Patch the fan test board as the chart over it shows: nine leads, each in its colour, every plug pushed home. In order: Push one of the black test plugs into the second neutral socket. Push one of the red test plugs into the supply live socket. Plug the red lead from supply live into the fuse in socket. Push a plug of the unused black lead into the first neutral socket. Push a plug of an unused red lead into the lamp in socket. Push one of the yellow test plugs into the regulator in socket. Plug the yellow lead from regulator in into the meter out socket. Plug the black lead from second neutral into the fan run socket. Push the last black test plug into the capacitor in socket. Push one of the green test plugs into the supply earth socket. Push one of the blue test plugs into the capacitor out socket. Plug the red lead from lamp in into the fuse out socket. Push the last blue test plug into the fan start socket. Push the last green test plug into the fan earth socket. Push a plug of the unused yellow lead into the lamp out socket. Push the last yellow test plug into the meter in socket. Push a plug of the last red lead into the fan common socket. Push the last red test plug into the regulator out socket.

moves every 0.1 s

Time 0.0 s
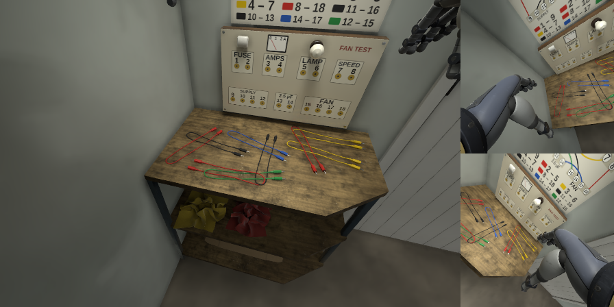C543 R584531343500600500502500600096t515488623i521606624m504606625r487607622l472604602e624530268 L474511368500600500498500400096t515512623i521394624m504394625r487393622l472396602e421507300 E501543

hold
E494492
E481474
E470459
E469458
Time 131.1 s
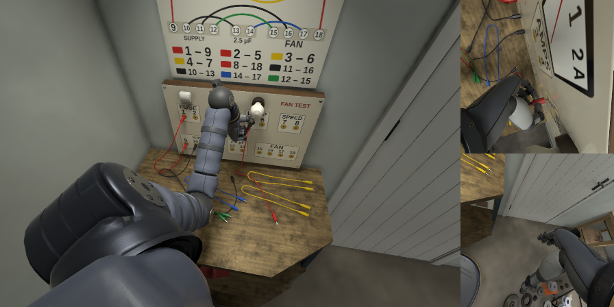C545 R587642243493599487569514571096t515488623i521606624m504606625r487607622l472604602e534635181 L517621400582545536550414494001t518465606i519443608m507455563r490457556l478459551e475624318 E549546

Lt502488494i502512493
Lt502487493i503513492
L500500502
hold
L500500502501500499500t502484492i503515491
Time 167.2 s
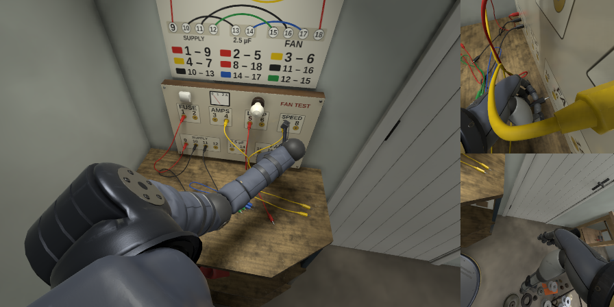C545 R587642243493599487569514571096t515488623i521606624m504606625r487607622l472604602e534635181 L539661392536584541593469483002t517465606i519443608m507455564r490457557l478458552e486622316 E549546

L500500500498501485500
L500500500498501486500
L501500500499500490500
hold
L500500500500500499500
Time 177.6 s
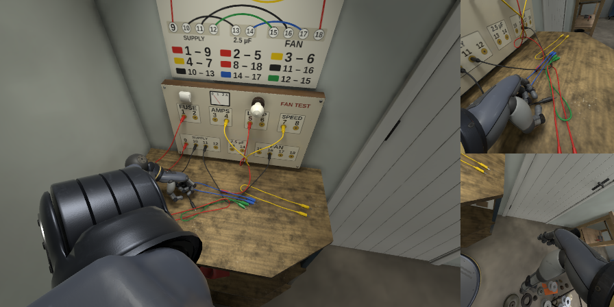C545 R587642243493599487569514571096t515488623i521606624m504606625r487607622l472604602e534635181 L455673358526588461416500445007t517469606i518438608m506457575r490460566l479461560e422623289 E549546

hold
hold
L501499500
hold
L501500500
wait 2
L509508495500501500500
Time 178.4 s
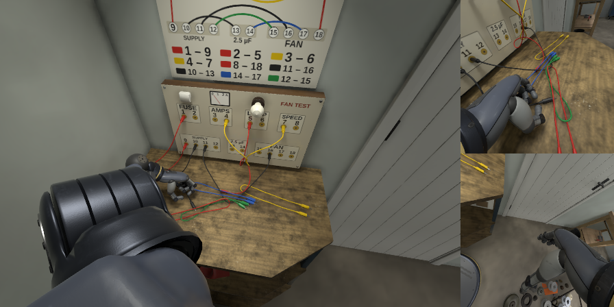C545 R587642243493599487569514571096t515488623i521606624m504606625r487607622l472604602e534635181 L455673358526588461416500445007t517469606i518438608m506457575r490460566l479461560e422623289 E549546

L517517491500503500500
L517520492500503500500
L511517495500502500500
L505514497
L501512499
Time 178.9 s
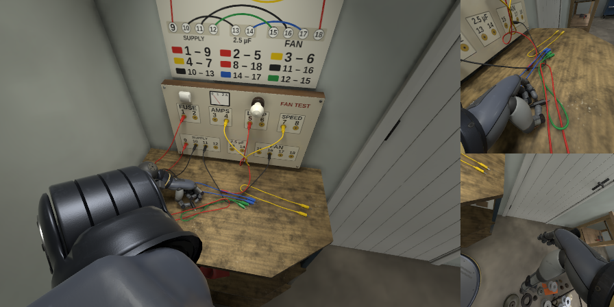C545 R587642243493599487569514571096t515488623i521606624m504606625r487607622l472604602e534635181 L461682355524588460414500448007t517469607i518438608m506457575r490460566l479461560e425625288 E549546

hold
L500502500
hold
hold
Lt500495500i501505500
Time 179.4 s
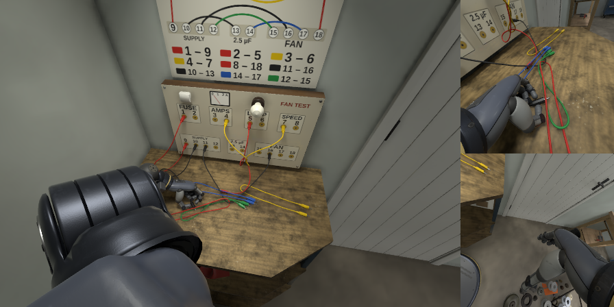C545 R587642243493599487569514571096t515488623i521606624m504606625r487607622l472604602e534635181 L461683355524588460414500448007t518469606i518438608m506457575r490460566l479461560e426626288 E549546

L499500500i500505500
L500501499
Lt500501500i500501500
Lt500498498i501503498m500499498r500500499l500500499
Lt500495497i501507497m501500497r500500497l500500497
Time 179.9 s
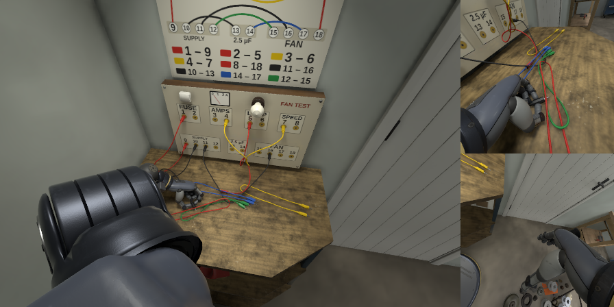C545 R587642243493599487569514571096t515488623i521606624m504606625r487607622l472604602e534635181 L461683355524588460414500448002t518466606i519441607m506457574r490460566l479461559e426626288 E549546

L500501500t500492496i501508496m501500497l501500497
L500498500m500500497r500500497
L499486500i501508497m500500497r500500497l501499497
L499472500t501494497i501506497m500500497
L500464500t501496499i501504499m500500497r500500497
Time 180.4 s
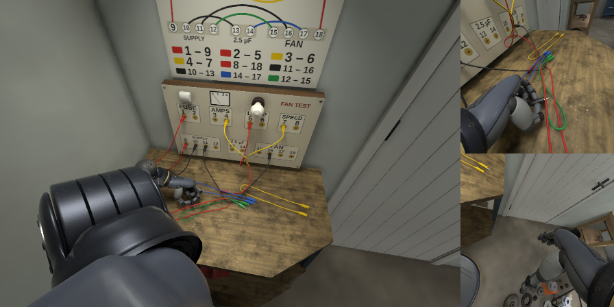C545 R587642243493599487569514571096t515488623i521606624m504606625r487607622l472604602e534635181 L461676355524588460414500448000t518465605i518443607m507457569r490460561l479460555e424625287 E549546

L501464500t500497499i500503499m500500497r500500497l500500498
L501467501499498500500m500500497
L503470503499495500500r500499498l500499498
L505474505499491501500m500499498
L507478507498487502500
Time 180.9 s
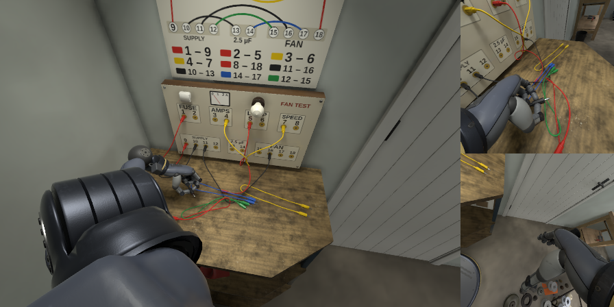C545 R587642243493599487569514571096t515488623i521606624m504606625r487607622l472604602e534635181 L463660356527588461420498440001t517465606i518442608m506456565r491459558l479459552e421623285 E549546

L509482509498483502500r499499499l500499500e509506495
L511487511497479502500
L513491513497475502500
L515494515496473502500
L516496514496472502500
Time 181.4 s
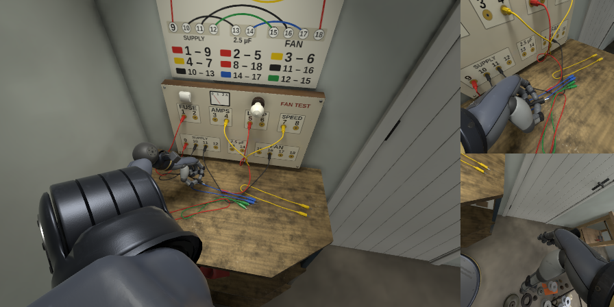C545 R587642243493599487569514571096t515488623i521606624m504606625r487607622l472604602e534635181 L470654364538587470452491413001t517465606i518442608m506456564r490458558l479459552e427627282 E549546

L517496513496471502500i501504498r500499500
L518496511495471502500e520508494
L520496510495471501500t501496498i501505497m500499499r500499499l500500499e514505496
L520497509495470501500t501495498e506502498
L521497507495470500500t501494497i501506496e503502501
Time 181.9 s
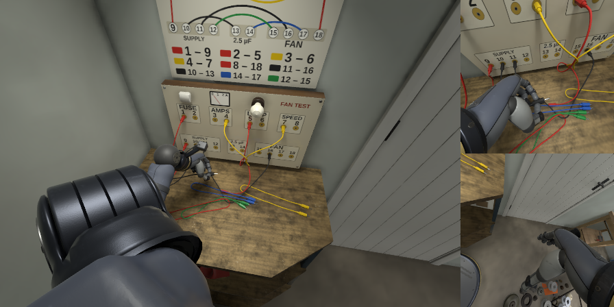C545 R587642243493599487569514571096t515488623i521606624m504606625r487607622l472604602e534635181 L480652370548587486504481402002t518465606i518443608m506455564r490457557l478458551e435631279 E549546

L520497508495471499500t501493497i501507496m500500499r500499499e507503505
L520497508495471498500t501492496e514505508
L518498510495471498500e517504512
L517499512496471498500t501491496i502508496e517503516
L514499515496470498500e521503518
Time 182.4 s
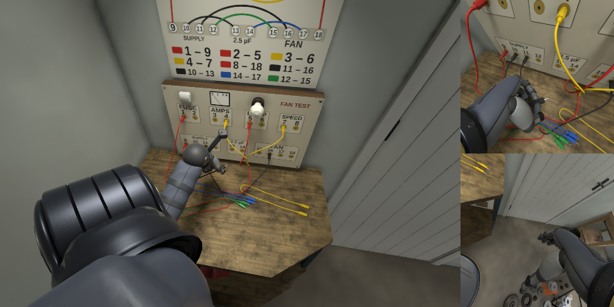C545 R587642243493599487569514571096t515488623i521606624m504606625r487607622l472604602e534635181 L490651376553585506552473419001t518465606i519443608m506455563r490457556l478458551e442632284 E549546

L512500516496470497500t501492497e523503521
L511500518496471496500t500495498i500505497e525502522
L510500520497471496500t501497499i500504498e530501521
L510501520497472496500m500500501r500501500e526498523
L509503519497475496500e524497522
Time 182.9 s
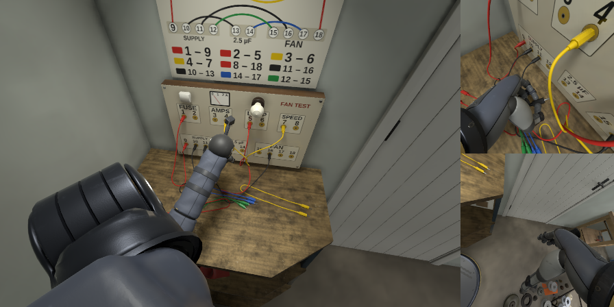C545 R587642243493599487569514571096t515488623i521606624m504606625r487607622l472604602e534635181 L496651387550582528583464458002t518465606i519443608m506455563r490457556l478458551e456633295 E549546

L507506518498478497500r500501501l500500501e524497517
L507510516499482497500e524498512
L506512515499486498500e515497512
L504513514499489499500e510496511
L502514514500493499500e507496509
